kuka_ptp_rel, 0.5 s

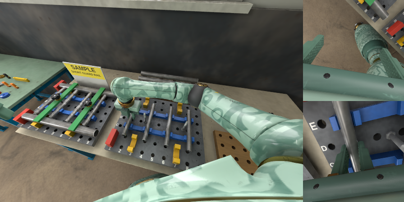R joints 70 9 -77 91 105 -121 146, 437 12 55, 0 0 -100, -47 -88 0, 19. L joints 170 66 -141 123 -97 114 -172, 348 332 326, 0 -1 -100, 0 -100 1, 110. Torso joints 335. Base. Head -15 51. Camera 141 -20 524, 61 -16 -77, -26 -97 0

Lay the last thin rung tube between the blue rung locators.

R: PTP_REL {A1 -0.15, A2 0.09, A3 -0.03, A4 -0.06, A5 -0.22, A6 0.16, A7 -0.22}
R: GRIP(32.4)
